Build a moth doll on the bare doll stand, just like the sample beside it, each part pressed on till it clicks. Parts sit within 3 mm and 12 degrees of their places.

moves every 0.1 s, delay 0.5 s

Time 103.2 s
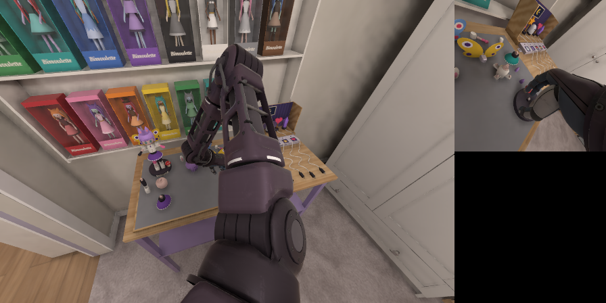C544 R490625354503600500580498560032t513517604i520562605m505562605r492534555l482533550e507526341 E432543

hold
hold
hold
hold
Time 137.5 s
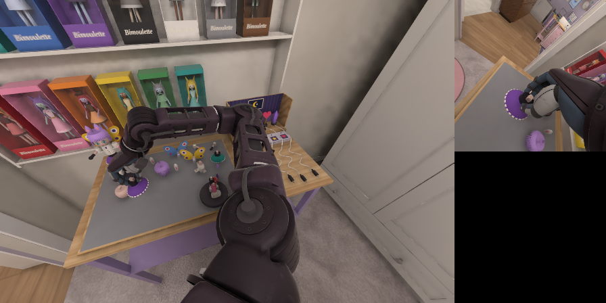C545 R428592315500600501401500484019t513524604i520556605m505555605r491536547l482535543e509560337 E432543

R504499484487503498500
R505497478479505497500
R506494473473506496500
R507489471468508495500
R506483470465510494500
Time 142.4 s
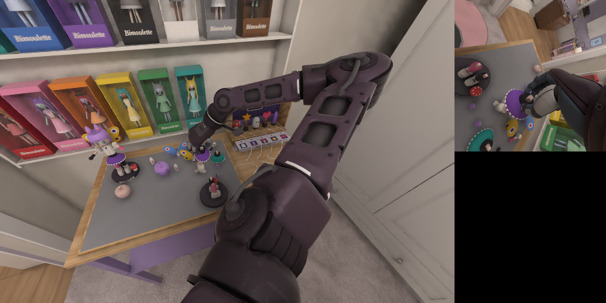C545 R477591344492596528414508450019t512524604i519556605m505555605r491536547l482535543e554525314 E432543

R501504491494503498500
R501505492494503498500
R500505493495502498500
R500505494496502499500
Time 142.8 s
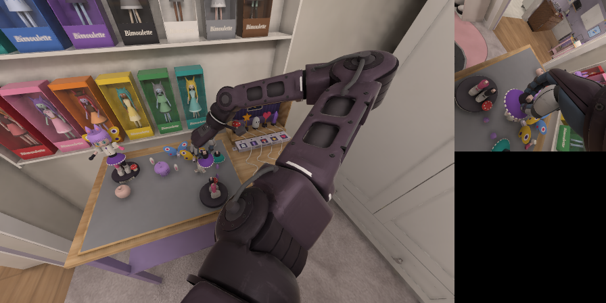C545 R479591339497599514411504455019t512524604i519555605m506555605r491536547l482535543e555524313 E432543

R500505494496502499500t502512497m499495498
R499505494496502499500
R499504494497501499500
R499504495498501499500
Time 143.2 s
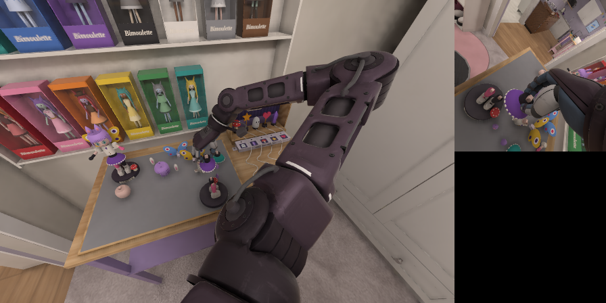C545 R481592336499600506409502458019t512524604i519555605m506555605r491536547l482535543e555525313 E432543

R499502496498501499500
R499501497498501499500
hold
hold
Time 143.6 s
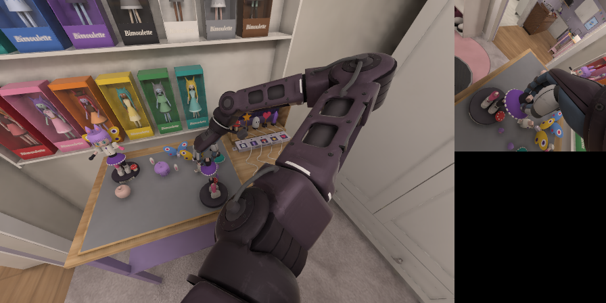C545 R481594334500600501408500460019t513524604i519556605m505555605r491536547l482535543e555525313 E432543

hold
R497500498
R498501497
R500504491
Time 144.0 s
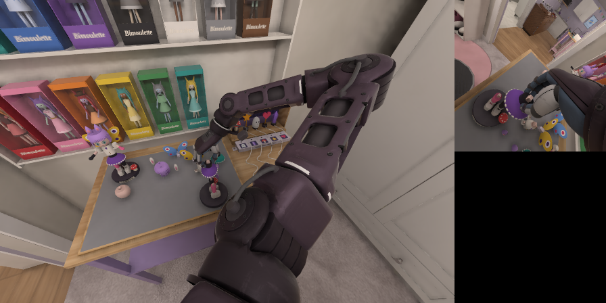C545 R482595334501600498408500461019t513524604i519556605m505555605r491536547l482535543e555526313 E432543

R502507486500501499500
R503508484
R502508485500501499500
R501508488
R500508491
R499507495
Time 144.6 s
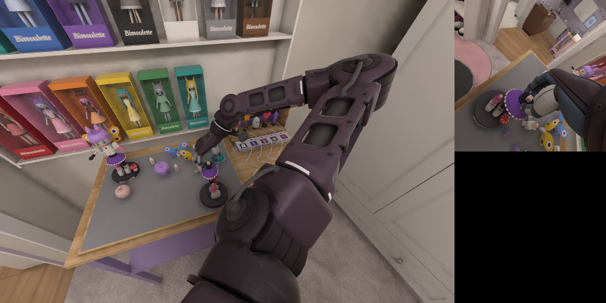C545 R483596331501600498408500461019t513524604i519556605m505555605r491536547l482535543e556525312 E432543

R498507497
R497507498
R497507498
R498505499
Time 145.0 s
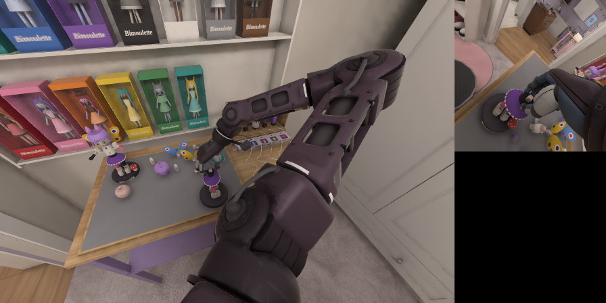C545 R484599327501600498408501462019t513524604i519556605m505555605r491536547l482535543e556524311 E432543

R498504499
hold
hold
R498500499
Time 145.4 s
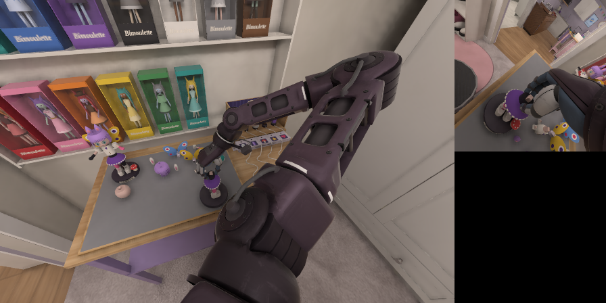C545 R484601326501600498408500462019t513524604i519555605m505554605r491536547l482535543e556525312 E432543

R498497499
R497497499
hold
hold
hold
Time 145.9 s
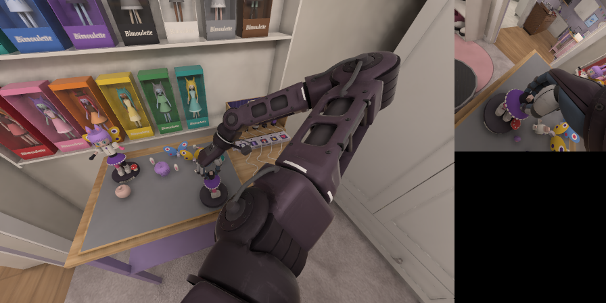C545 R484602327501600498408500462019t513524604i519555605m505554605r491536547l482535543e556525312 E432543

hold
hold
hold
R497499500
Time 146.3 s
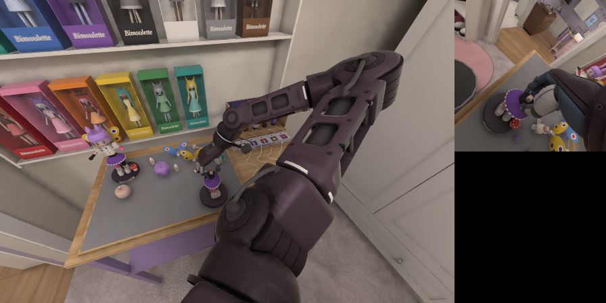C545 R484600326501600498408501462019t513524604i519555605m505555605r491536547l482535543e556524311 E432543

hold
Rt500512496
hold
hold
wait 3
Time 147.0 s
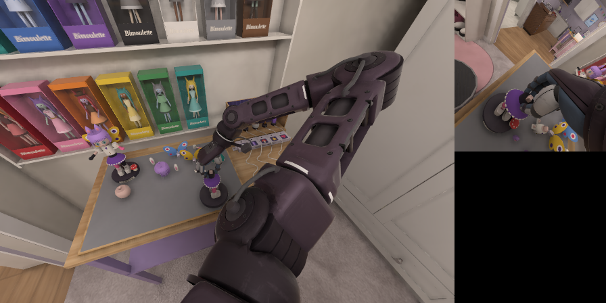C545 R484600327501600498408501462019t513524604i519555605m505555605r491536547l482535543e556524311 E432543

R497501498499501499500
hold
R498505498
R498508498500500499500
R498507498
hold
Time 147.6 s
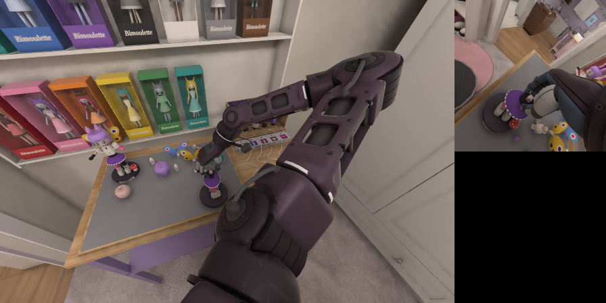C545 R484600327502600497408501462019t512524604i519555605m505555605r491536547l482535543e556524312 E432543

hold
R497500499
R497497499
hold
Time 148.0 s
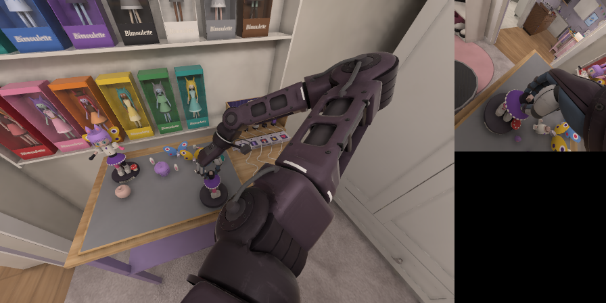C545 R484602327502600497408501462019t512524604i519555605m505555605r491536547l482535543e556525313 E432543

hold
hold
R498500498
hold
hold
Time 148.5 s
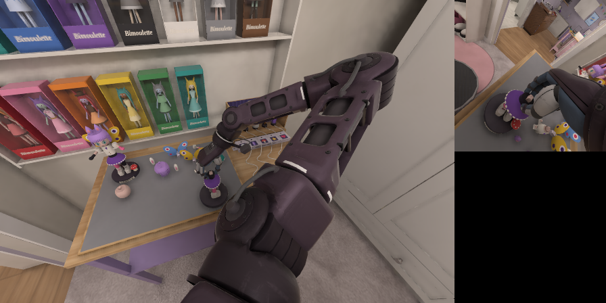C545 R484601327502600496408501462019t512524604i519555605m505555605r491536547l482535543e556525312 E432543

Rt502512497
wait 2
R497500499
R497499499
R498499498501495501500
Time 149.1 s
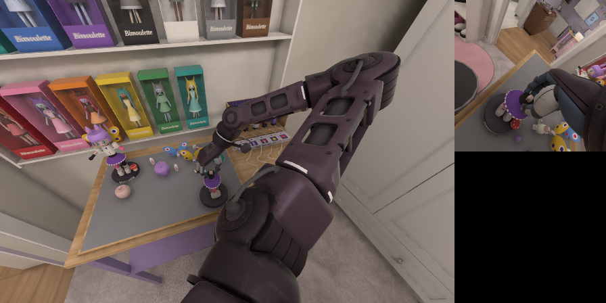C545 R484601327502600496408501462019t512524604i519555605m505555605r491536547l482535543e556525312 E432543

R498500498501490502500
R498500498502487502500
R498501499502487502500
R498504499501491501500
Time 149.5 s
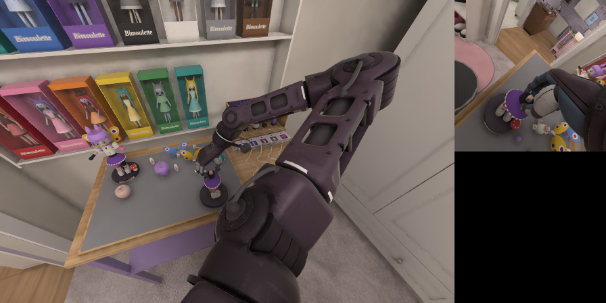C545 R484601327502600496408501462019t513524604i519555605m505555605r491536547l482535543e556525312 E432543

R498507498
R498506498
hold
hold
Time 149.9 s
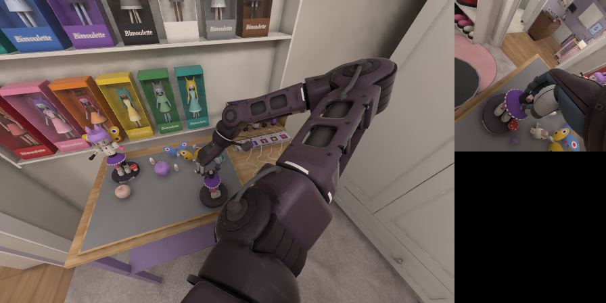C545 R484600327500600499413499450019t513524604i519555605m505555605r491536547l482535543e557528313 E432543

hold
R498503499t502517495i499491497m500493497
R498506499t502518495
R497508498
